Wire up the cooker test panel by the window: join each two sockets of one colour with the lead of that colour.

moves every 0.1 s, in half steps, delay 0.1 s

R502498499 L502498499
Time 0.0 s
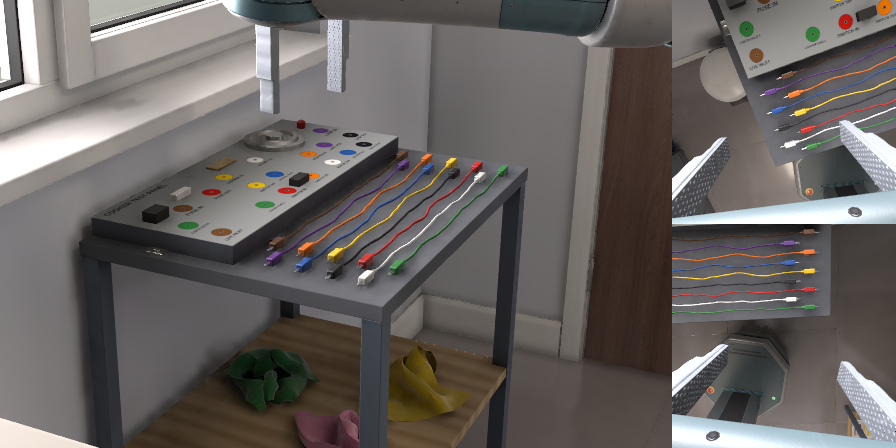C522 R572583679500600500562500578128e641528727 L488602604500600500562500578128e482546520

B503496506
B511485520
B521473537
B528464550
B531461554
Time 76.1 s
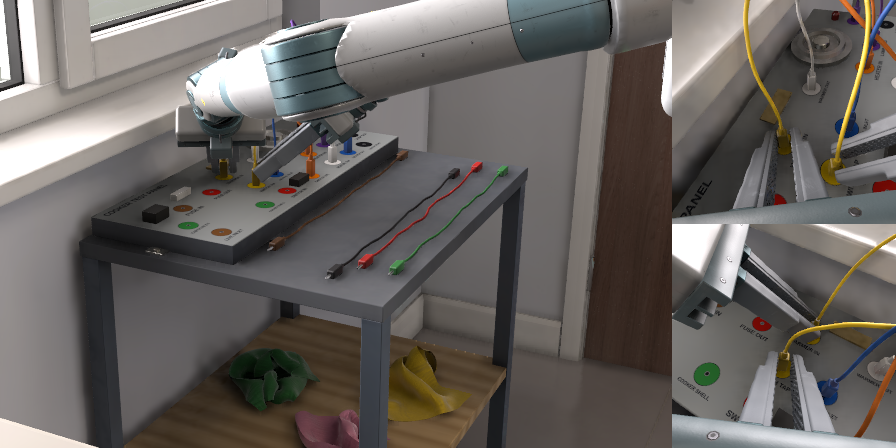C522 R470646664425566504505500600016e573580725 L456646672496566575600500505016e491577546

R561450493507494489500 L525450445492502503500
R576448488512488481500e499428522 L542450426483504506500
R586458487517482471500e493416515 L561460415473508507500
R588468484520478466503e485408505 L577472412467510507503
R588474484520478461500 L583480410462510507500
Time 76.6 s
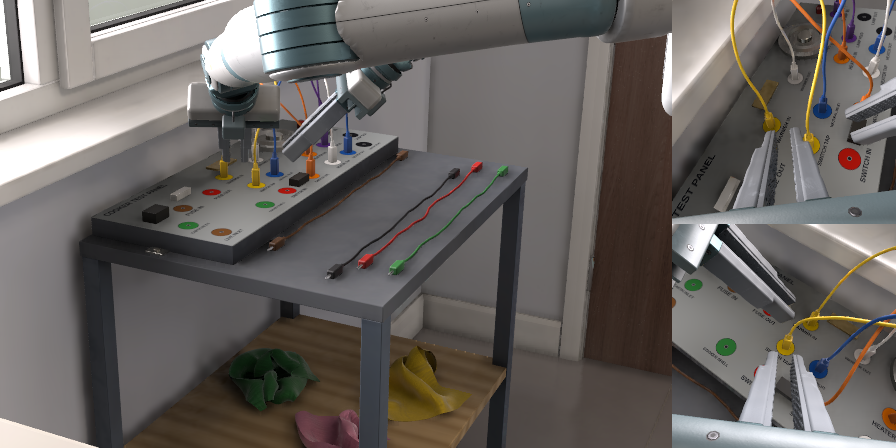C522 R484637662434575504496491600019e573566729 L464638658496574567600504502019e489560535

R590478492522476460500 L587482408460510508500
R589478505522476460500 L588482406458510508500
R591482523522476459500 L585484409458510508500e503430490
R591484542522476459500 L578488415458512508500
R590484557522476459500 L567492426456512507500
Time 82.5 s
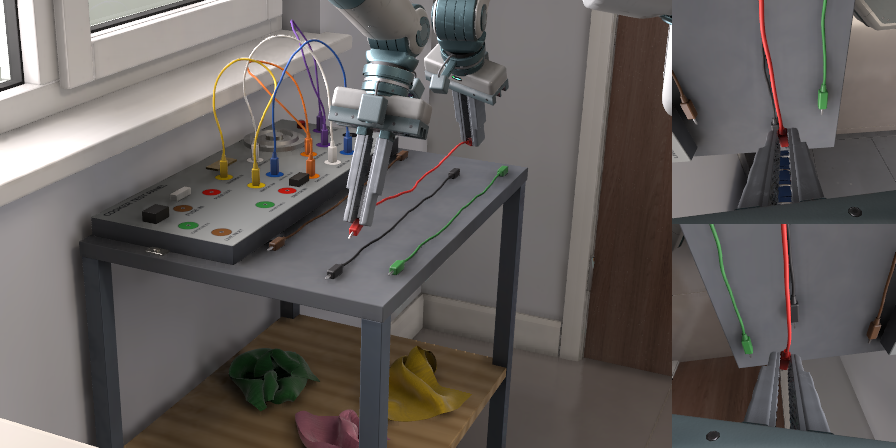C522 R558642700517588545427480566011e580540736 L504641599482593469592504460011e490533549

R472456474487528541500 L466448480546494486500
R472458474486528539500 L464456481543494485500
R470458475488528538500 L460464482543492485500
R467464471488530538500 L454476482543492485500
R463472473489530540500 L447486482546492486500
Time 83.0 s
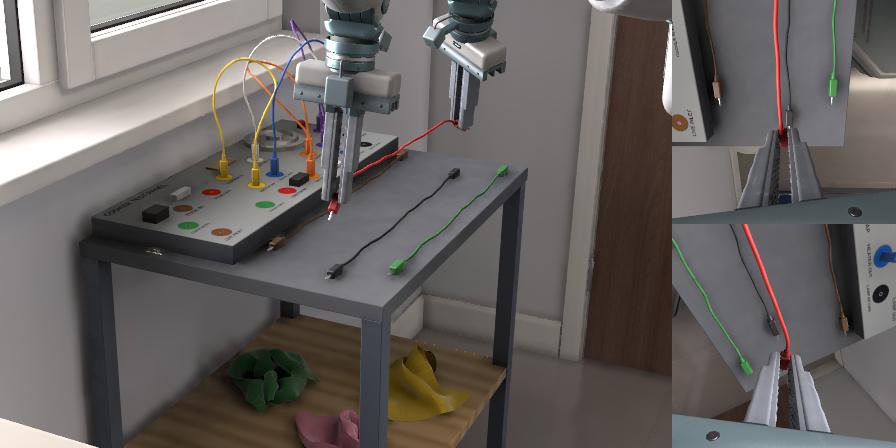C522 R551634694499594535450469581011e587536740 L496632596493600500594506467011e495533514

R456482471487530541500 L445492483546492486500
R451490470487528541500 L443494484546492486500
R448494472486530539500 L442494484544492487500
R448496472486530539500 L442494486544492487500
R446496472489530540500 L444494492544492487500
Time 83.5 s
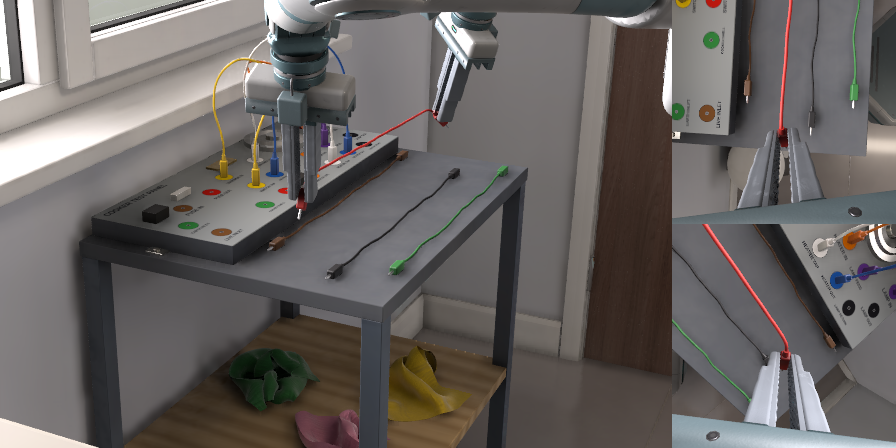C522 R541631688479593529478467592011e588539742 L485631593503595531596505474011e505543491

R445498470489528540500 L448494503544492487500
R445496470489528540500e478536486 L459498535542492487500
R443496471487528541500e478536485 L472500571538492489500
R443496469487528541500 L485504607535492490500
R439496466487528541500 L490506629533494491500e458538568
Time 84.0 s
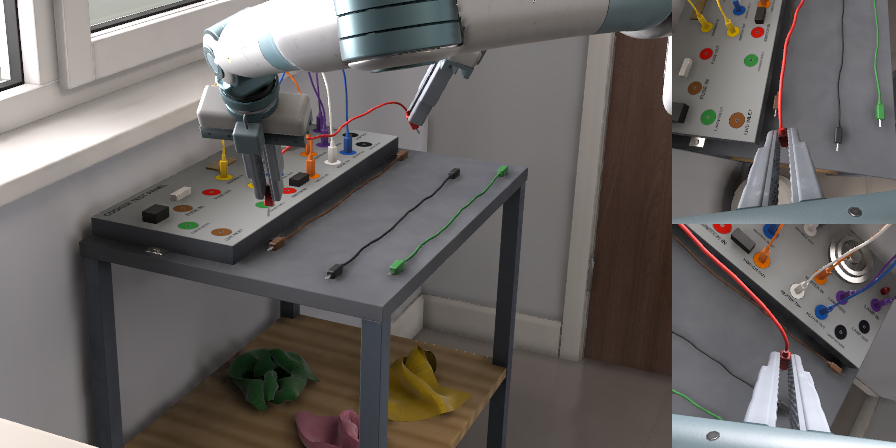C522 R529630682459587528506473596011e583547739 L475630598510581558598503480011e506551488

R428498453488526538500 L486508636529494492500e453538582
R417500438488524534500 L477508633525496493500
R406502420492522530500e420548422 L460510626518496496500
R399504410491520529500e418550410 L445510621
R395506405491518529500e418548399 L435510618506498500500
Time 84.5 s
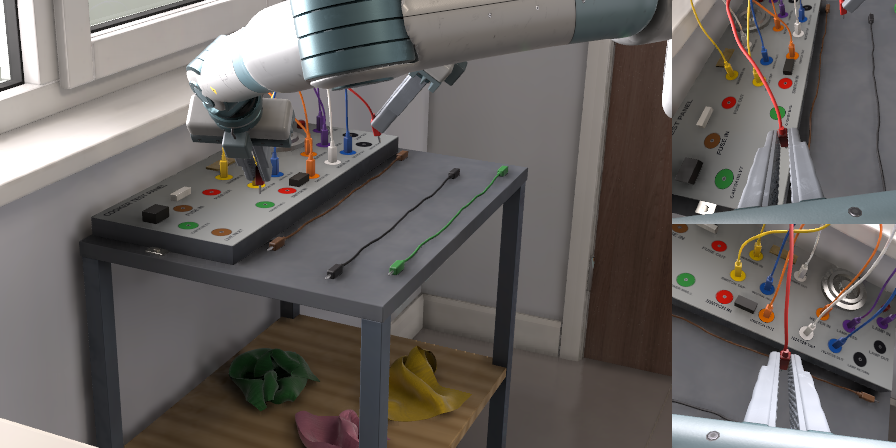C522 R512630670444577530529485594011e570557727 L470633625512569572599500483011e497559507

R394508410490518527500e426548399 L431512617504498501500
R391514430492518526500 L432514615504498501500
R394522457493516524500 L435514610504498501500
R407536488494512519500 L448524588
R426546511496508514500e494542477 L465530563502498499500
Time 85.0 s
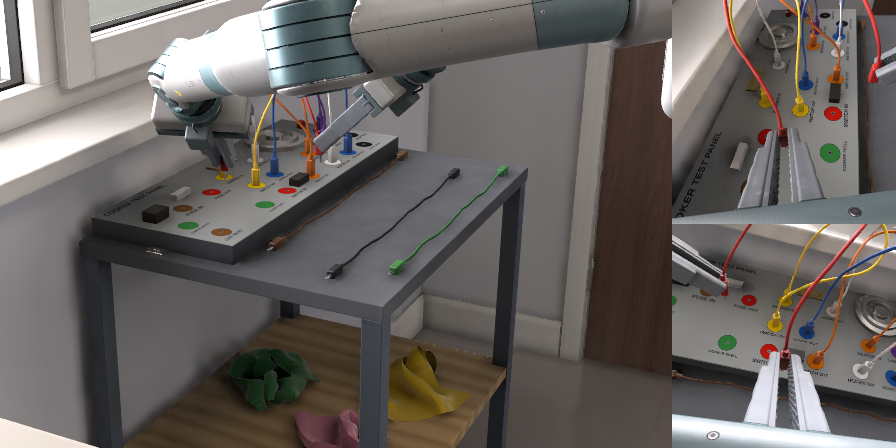C522 R490634655436568534544496590011e558567709 L455636648512566574599500484011e491567531

R455548518e503538490 L481532536
R479540514499500504500e502524495 L493526517
R496526506e504518499 L499516504
hold
hold
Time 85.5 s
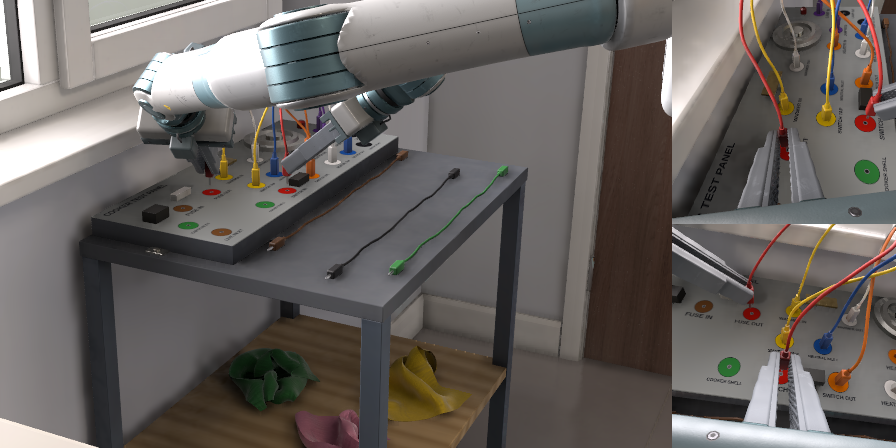C522 R482642657433566535546500589011e559572708 L451642655512565575599500485011e491572538

hold
hold
hold
hold
hold
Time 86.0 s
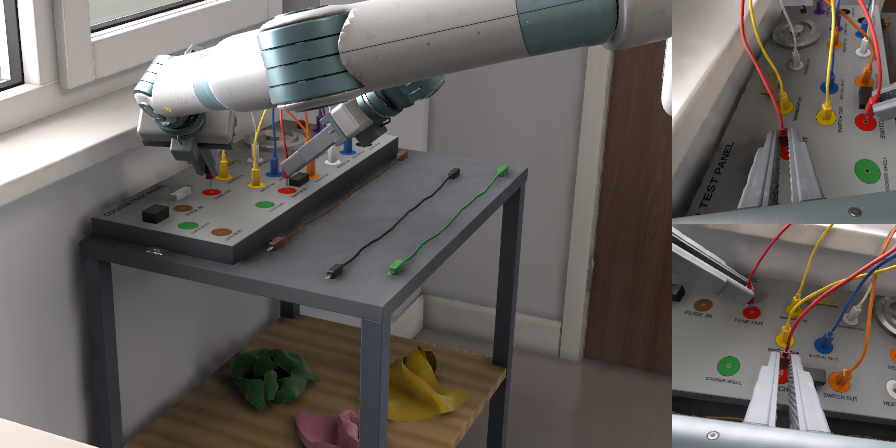C522 R482642657433566535546499589011e559572708 L451642655512565575599500485011e491572538

R503498503 L504496501
hold
hold
L503496501
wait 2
R504500499 L505502502
R503504497 L506510504
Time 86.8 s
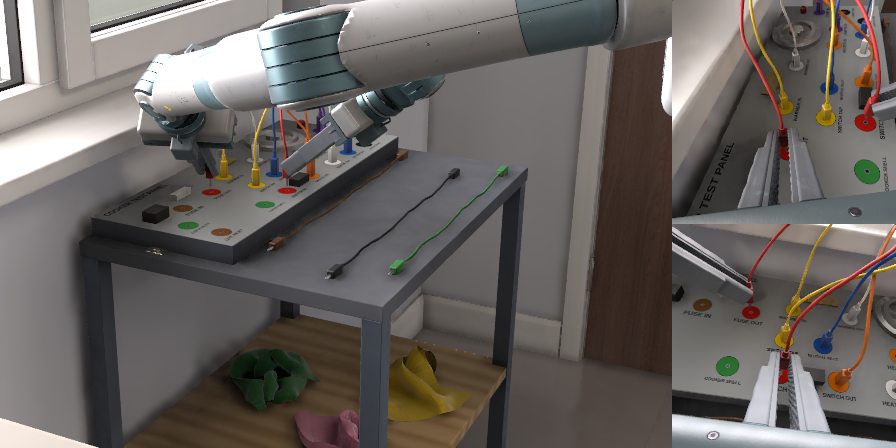C522 R482642658433566535546499589011e559572708 L451642655512565575599500485011e491572538

R503510497 L506514504
R504514499 L503516503
R503520501 L503520501
R503526501 L503526501
R503534501 L503536501e504524518
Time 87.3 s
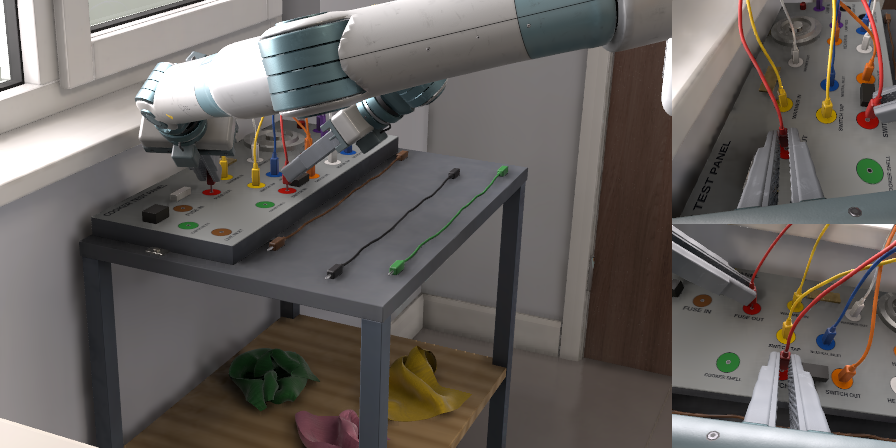C522 R482645657433565535546500589011e559574707 L452644655512565575599500485011e491574539

R503542501 L503548501
R503536501 L503538501
R503530501e501510496 L503532501
R503510501e497494499 L503516501
R503496501e497484503 L503496501
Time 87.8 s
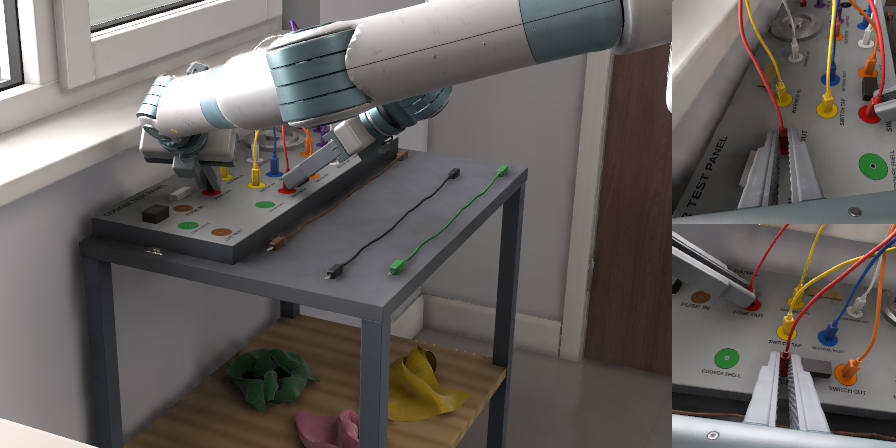C522 R482648657431563536546500589011e559577707 L452648655512564576599500485011e492577540

R503494501 L503492501
hold
hold
hold
L503492501501500502500
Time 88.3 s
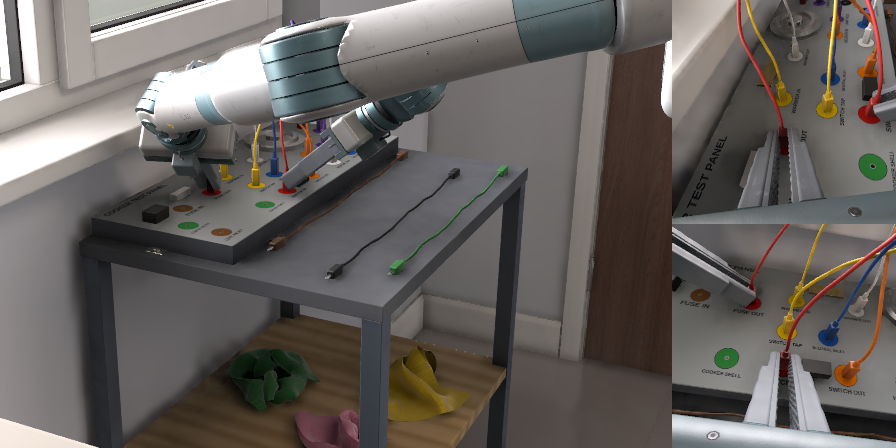C522 R482648657433566534545500589011e559575707 L452648655512566575599500484011e491575539

R504494501501502502510 L503492501501500502510
R504494501501502502505 L503492501501500502505
hold
hold
R506494498 L504498499
